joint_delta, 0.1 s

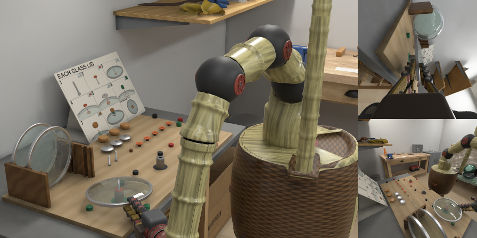R joints -70 52 36 76 -65 93 75, 417 331 59, 70 -71 -6, 5 -4 100, 11. Torso joints 253. Base. Camera -52 1391 772, 28 -89 -37, -95 -30 1

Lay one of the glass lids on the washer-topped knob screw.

R500514501491496505506510 B500500500
